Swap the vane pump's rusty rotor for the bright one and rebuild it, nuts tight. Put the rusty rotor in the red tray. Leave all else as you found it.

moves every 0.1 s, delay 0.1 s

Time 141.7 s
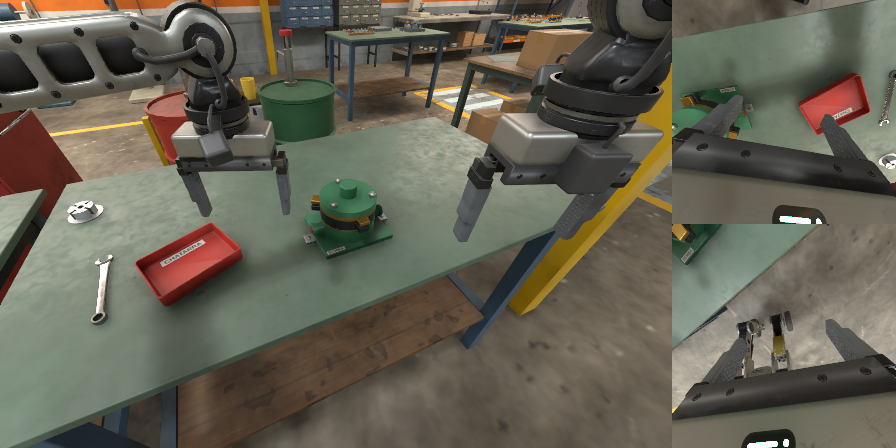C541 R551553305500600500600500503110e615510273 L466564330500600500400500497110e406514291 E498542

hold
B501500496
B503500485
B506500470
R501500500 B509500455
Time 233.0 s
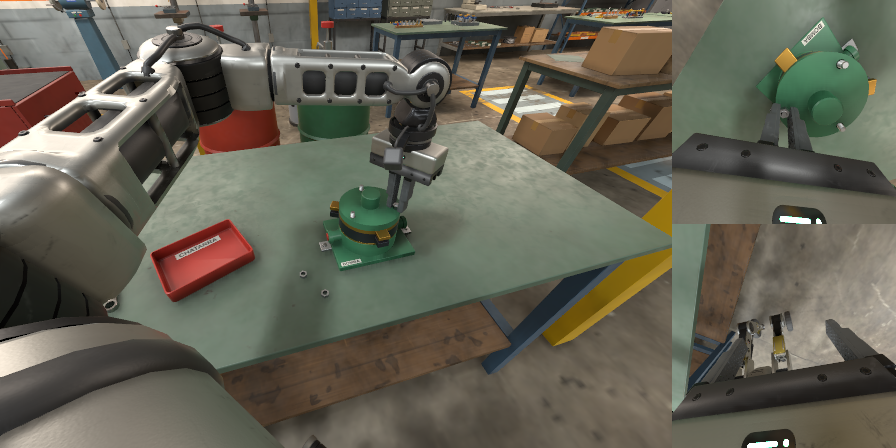C542 R587553260500600500582500443110e619510197 L529579348500600500424500565012e458521336 E534543

L500500500500454500500
L500500500500445500500
L500500500500443500500e500494499
L501500500500443500500
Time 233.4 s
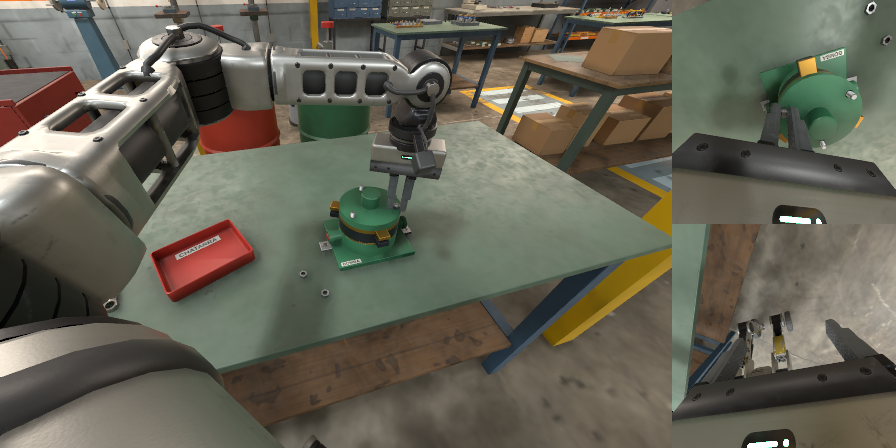C542 R587553260500600500582500443110e619510197 L529579348500600500401500513012e458521336 E534543

L501500500500443500500
L501500500500443500500
L501500500500442500500
L501500500500442500500
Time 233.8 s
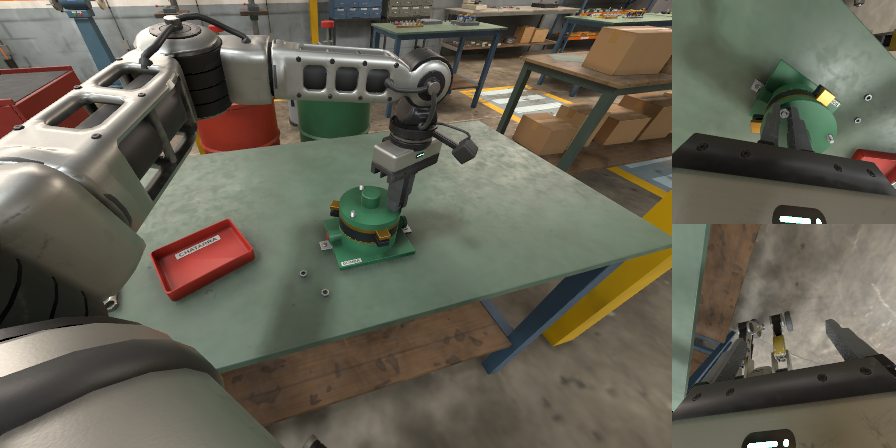C542 R587552260500600500582500443110e619509197 L529579348499600500426499433012e458519336 E534543

L501500500500443500500e499494499
L501500500501443499500
L501500501501443500500
L501500501500443500500
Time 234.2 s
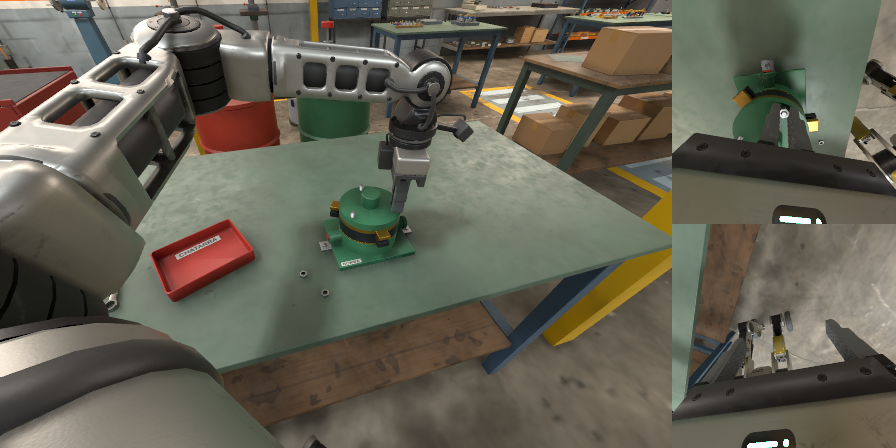C542 R587552260500600500582500443110e619510197 L529579347500600500504500400012e458518336 E534543

L501500501500442500500
L501500501501442500500
L501500501501443500500e500494499
L501500501501443499500
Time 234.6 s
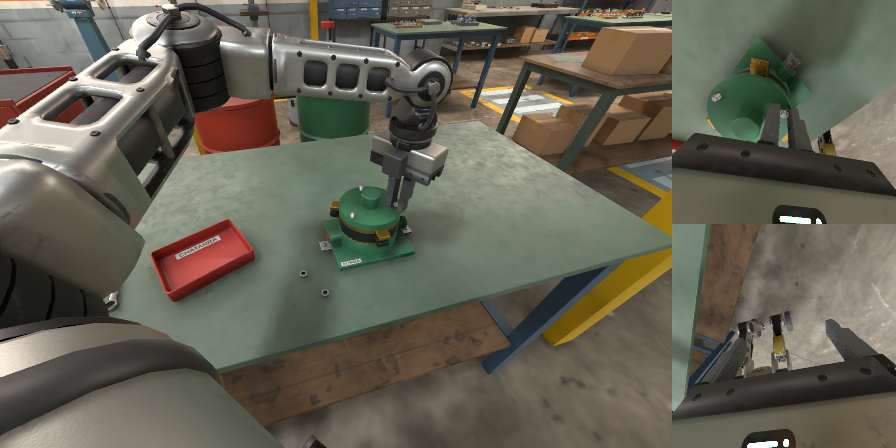C542 R587552260500600500582500443110e619510197 L529579347499600499579500439012e459517336 E534543

L501500501501442500500
L501500501500442500500
L501500501500443500500e501493498
L501500501500443500500
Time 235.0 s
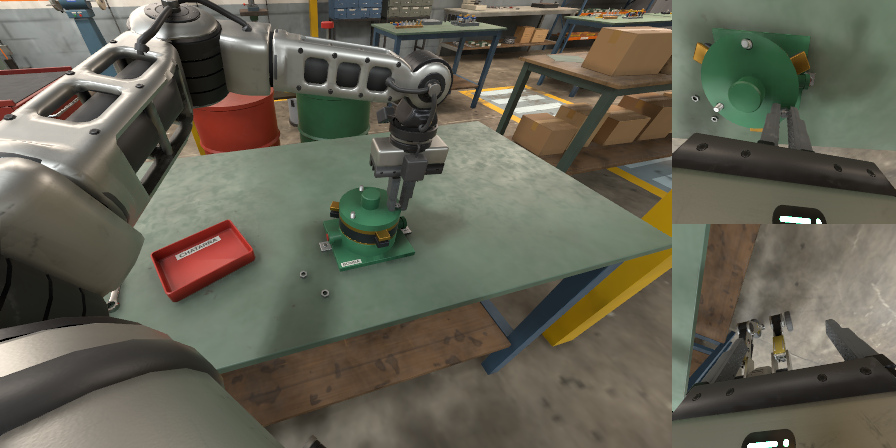C542 R587553260500600500582500443110e619510197 L529579347499600500598501522012e459515335 E534543

L500500501501443500500
L500500501501443500500
L500500501500446500500
L500500501500466500500
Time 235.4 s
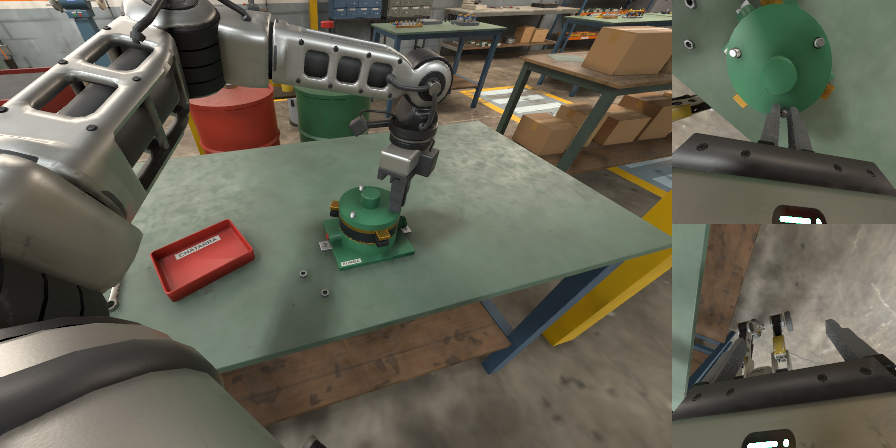C542 R587552260500600500582500443110e619510197 L529579347500600500546500589012e459512335 E534543

hold
hold
hold
L500500501500500500510
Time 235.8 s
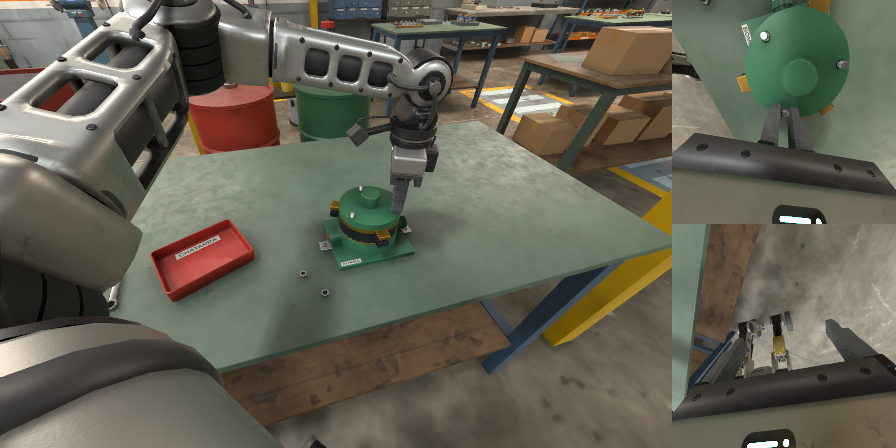C542 R587552260500600500582500443110e619510197 L529579348500600500518501598012e459512334 E534543

L500500501500500500508
hold
hold
L500500499500513500500
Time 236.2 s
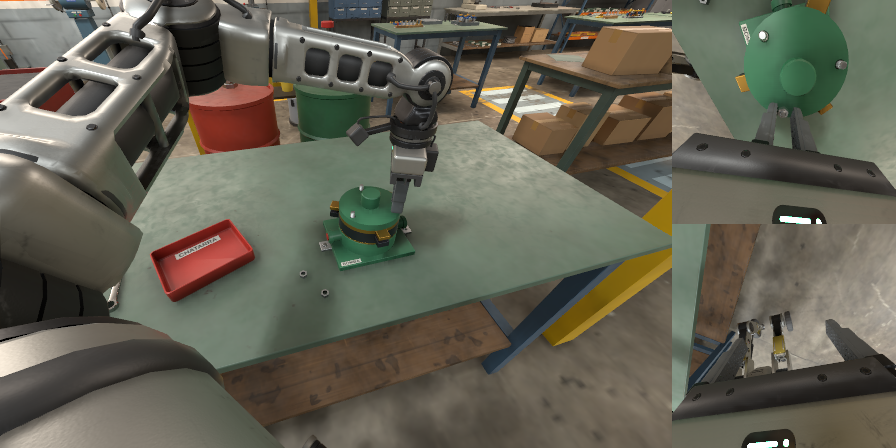C542 R587552260500600500582500443110e619510197 L529579348500600500518500598020e459512334 E534543

L500500499500536500500
L500500500500552500500
L500500500500557500500e500503501
L500500500500558500500
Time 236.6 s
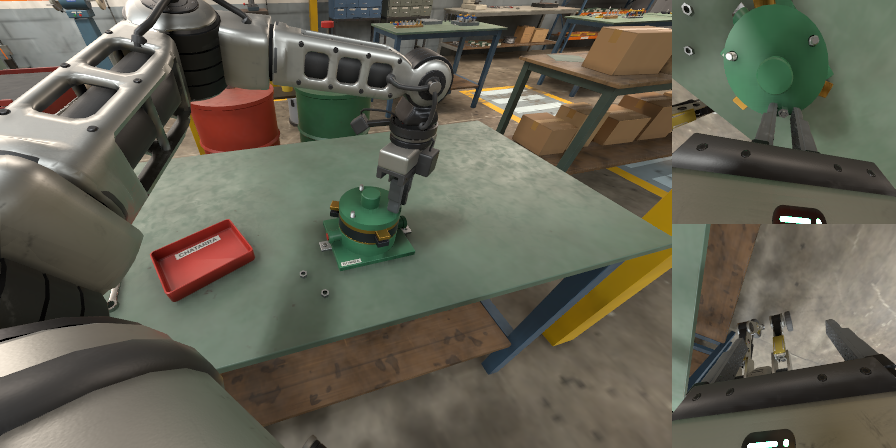C542 R587552260500600500582500443110e619510197 L529579348500600500569500573020e459513335 E534543

L500500500500557500500
L500500500500557500500
L500501500500557500500
L500500500500557500500e498501500
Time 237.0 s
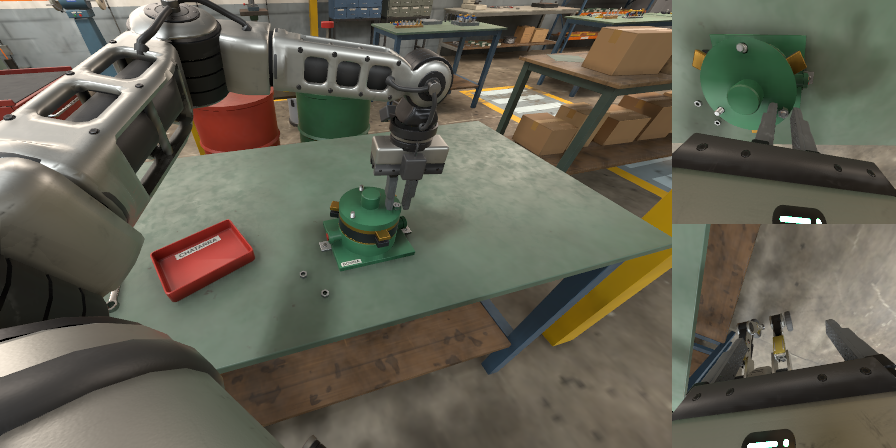C542 R587553260500600500582500443110e619510197 L529579348500600500600500494020e459515335 E534543

L500500500500558500500
L500500500500558500500
L500500500500557500500
L500500500500557500500
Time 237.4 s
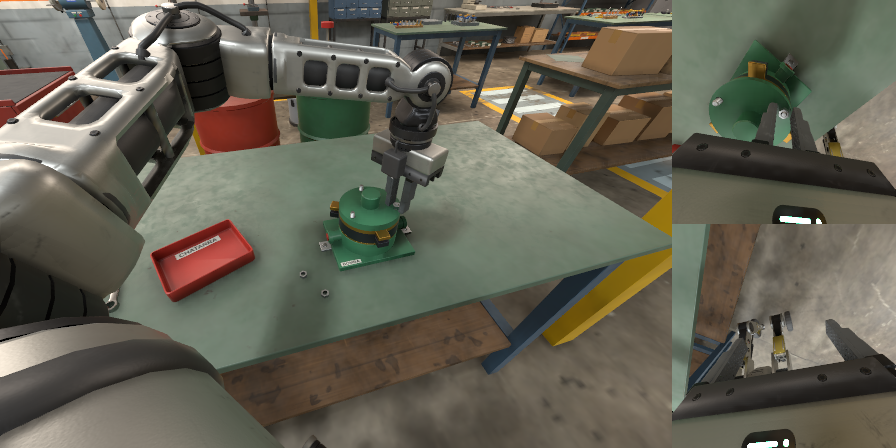C542 R587553260500600500582500443110e619510197 L529579348500600500559500420020e458517336 E534543

L500500500500557500500
L500500500499557500500
L500500500499557500500e500501500
L500500501500557500500
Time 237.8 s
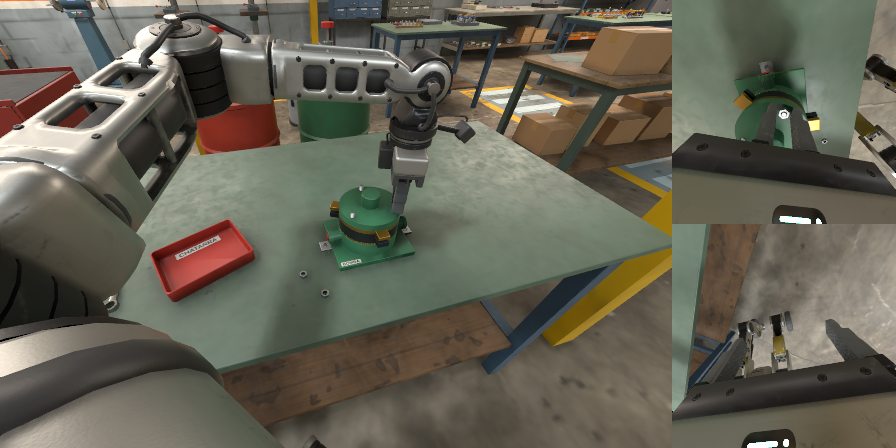C542 R587553260500600500582500443110e619510197 L529579348500600499477499403020e458519336 E534543

L500500500500558500500
L500500500500558500500
L500500500500557500500
L500500500500557500500
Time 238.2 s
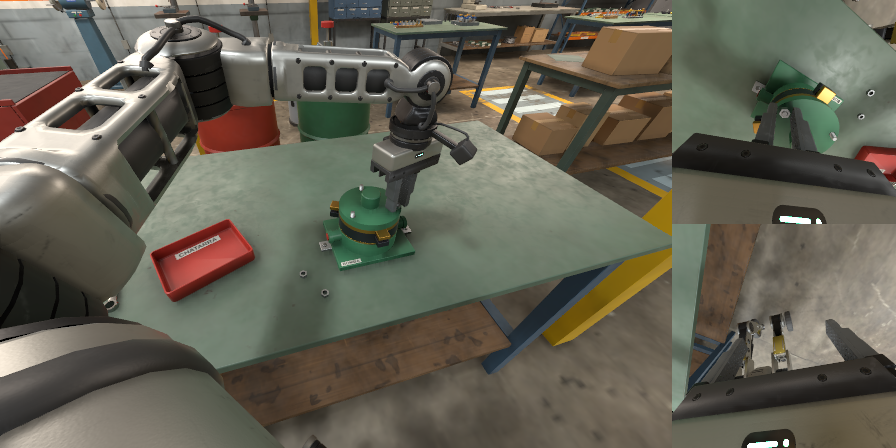C542 R587552260500600500582500443110e619510197 L529579348500600500410500455020e458520336 E534543

L500501500500557500500e500500500
L500500500500557500500
L500499499500557500500
L500500500500544500500
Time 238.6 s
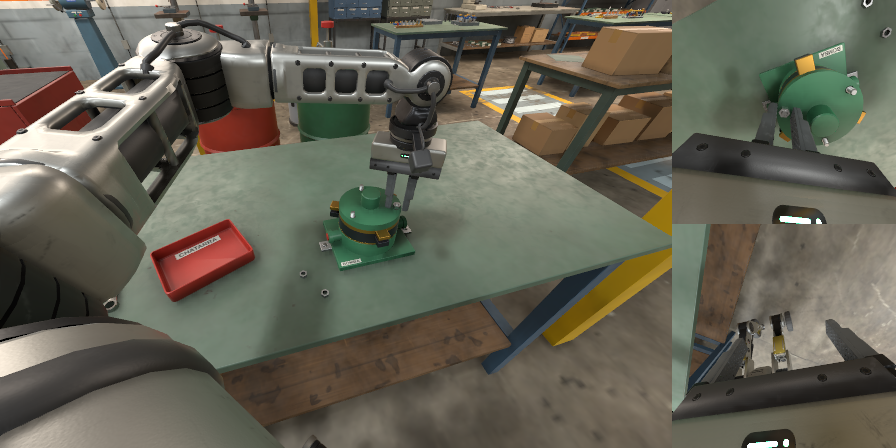C542 R587552260500600500582500443110e619510197 L529579348500600500408500540020e458521336 E534543

L500500500500521500500
L500500500500506500500
hold
hold
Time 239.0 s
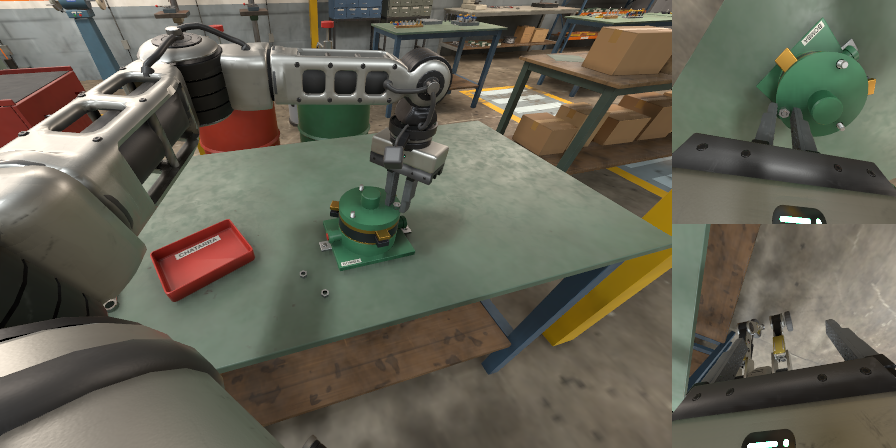C542 R587552260500600500582500443110e619510197 L529579348500600500424500565020e458522336 E534543

L500501500500499500480
hold
hold
hold
L500500500500487500500
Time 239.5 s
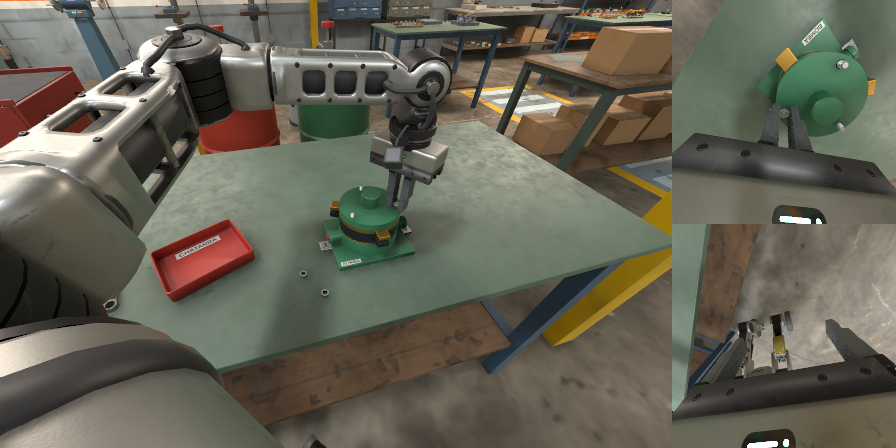C542 R587552260500600500582500443110e619510197 L529579348500600500424500565012e458522336 E534543

L500500500500464500500
L500500500500448500500e502496500
L500500500500444500500
L500500500500443500500
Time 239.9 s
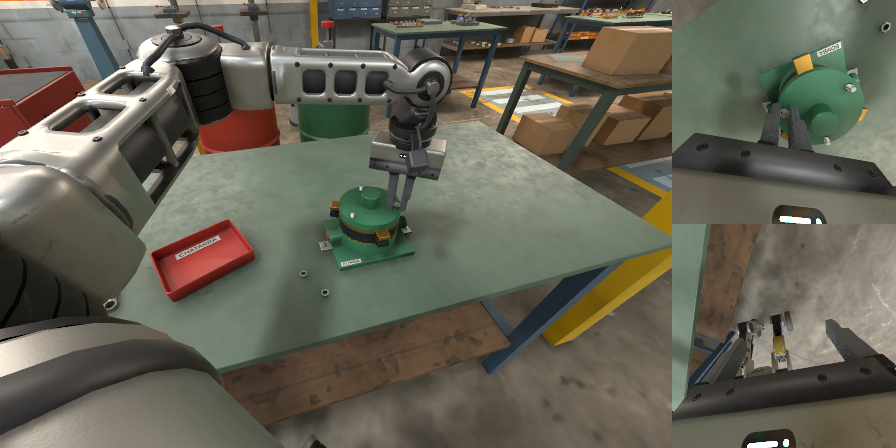C543 R587553260500600500582500443110e619510197 L529579348500600500403500523012e458521336 E534543

L501500500500443500500
L501500500500443500500e501495499
L501500500500443500500
L501500500500443499500
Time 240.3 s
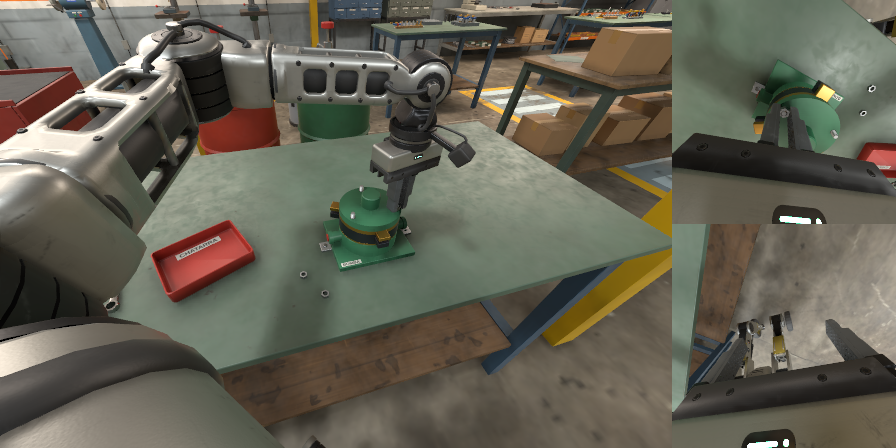C542 R587553260500600500582500443110e619510197 L529579348499600500419499441012e458520336 E534543

L501500500500443499500
L501500500500442500500
L501500500500442500500e501494499
L501500501500443500500
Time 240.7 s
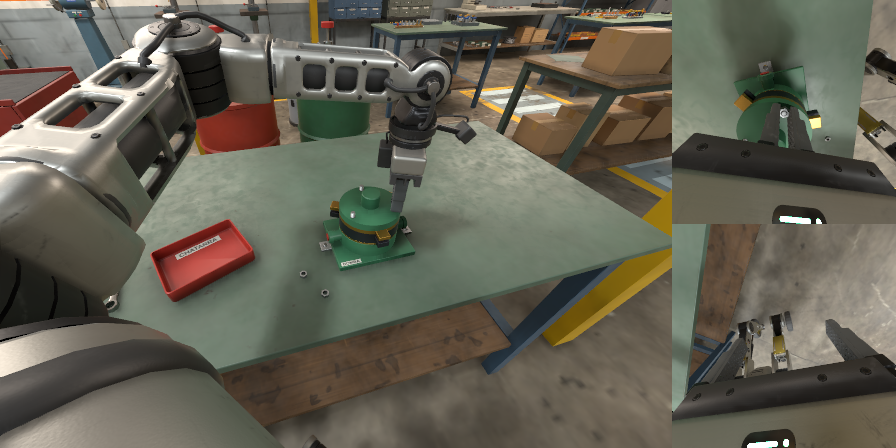C542 R587552260500600500582500443110e619510197 L529579348499600500494500400012e458519336 E534543

L501500501501443500500
L501500501501443500500
L501500501501443500500
L501500501501442499500e501494499
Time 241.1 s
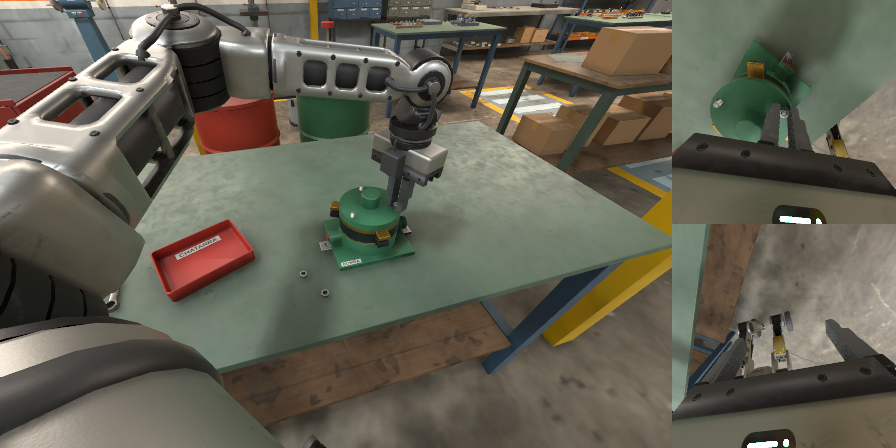C542 R587553260500600500582500443110e619510197 L529579347499600500572500431012e458517336 E534543

L501500501501442499500
L501500501500443500500
L501500501500443500500
L501500501500443500500
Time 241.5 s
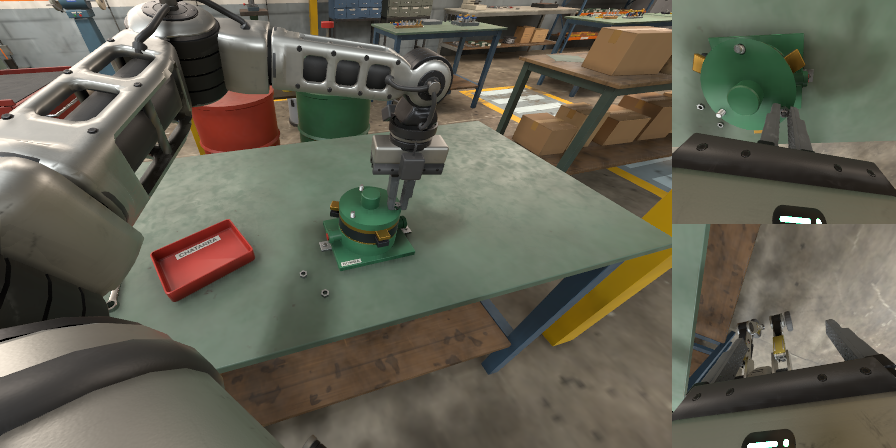C542 R587552260500600500582500443110e619510197 L529579347500600500599500511012e459515335 E534543

L500500501500443500500e500492498
L500500501501443500500
L500500501501443500500
L500500501500455500500
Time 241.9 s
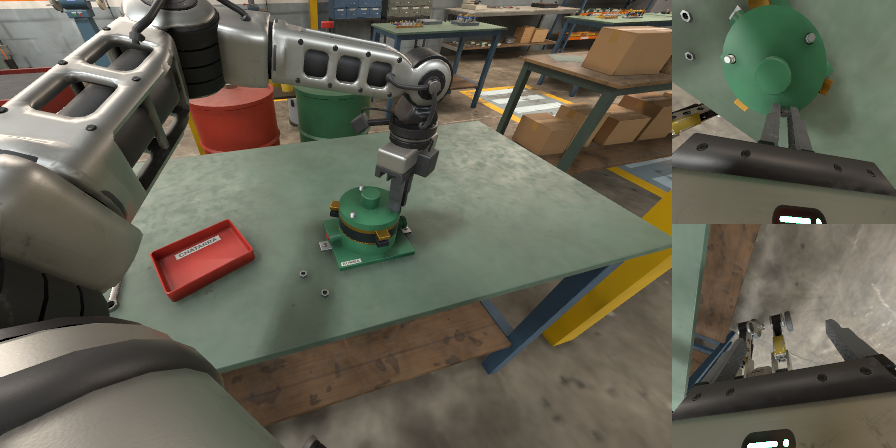C542 R587552260500600500582500443110e619510197 L529579347500600500556500583012e459512335 E534543

L500500501500478500500
hold
hold
L500500501500501500510
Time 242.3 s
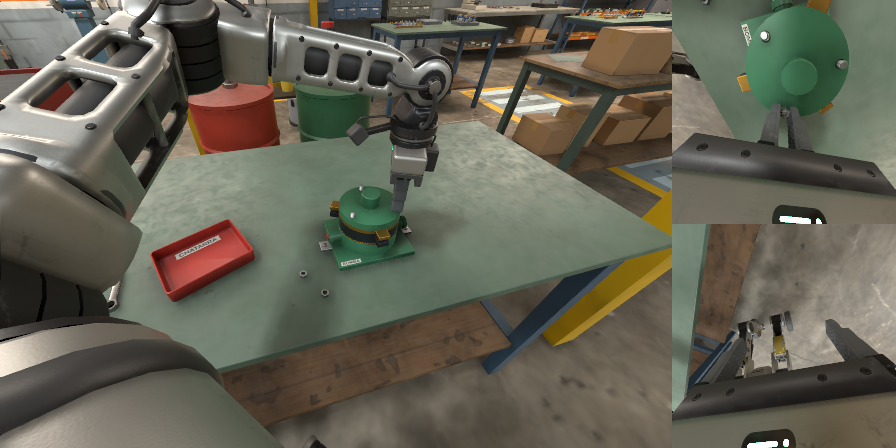C542 R587552260500600500582500443110e619510197 L529579347500600500518500598012e459511334 E534543

L500500501500500500508
L500501500500504500500
L500500499500525500500
L500500499500546500500
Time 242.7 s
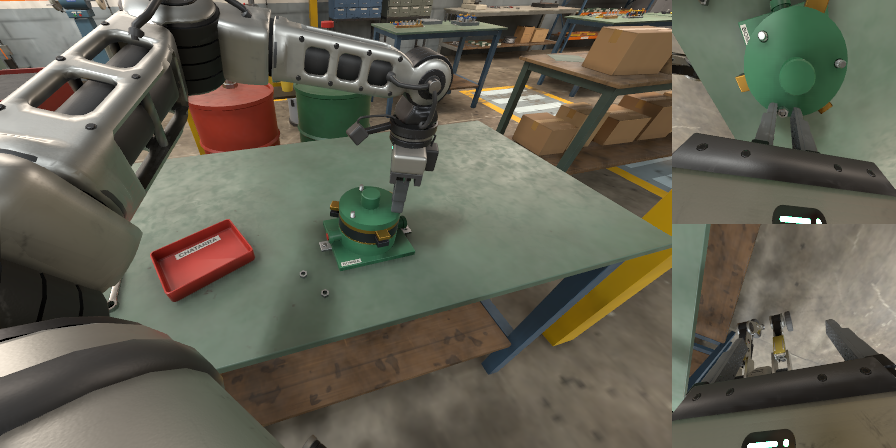C542 R587552260500600500582500443110e619510197 L529579348500600500521500598020e459511334 E534543

L500500500500555500500
L500500500500557500500
L500500500500557500500e500503501
L500500500500557500500
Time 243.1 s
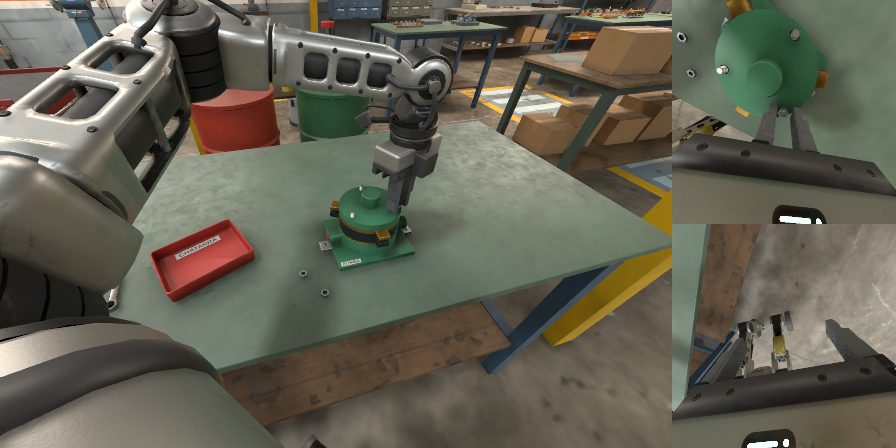C542 R587552260500600500582500443110e619510197 L529579348500600500583500556020e459514335 E534543

L500500500500558500500
L500501500500558500500
L500500500500557500500
L500500500500557500500e499501500
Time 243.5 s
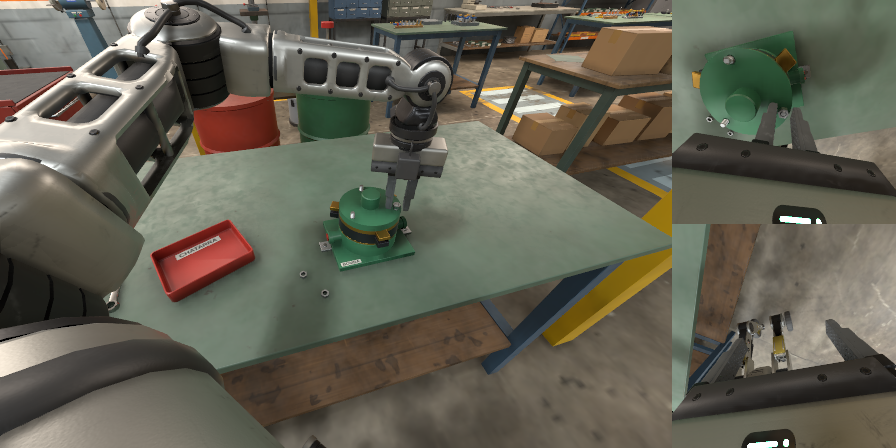C542 R587553260500600500582500443110e619510197 L529579348500600500596500472020e459516335 E534543

L500500500500557500500
L500500500500557500500
L500500500500557500500
L500500500500557500500
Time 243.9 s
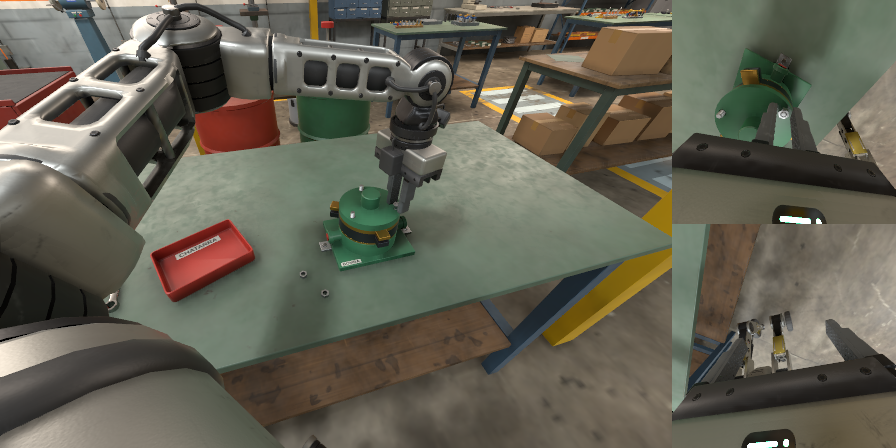C542 R587553260500600500582500443110e619510197 L529579348500600500540500409020e458517336 E534543

L500500500500558500500
L500500500500558500500
L500500500500557500500e500500500
L500500500500557500500
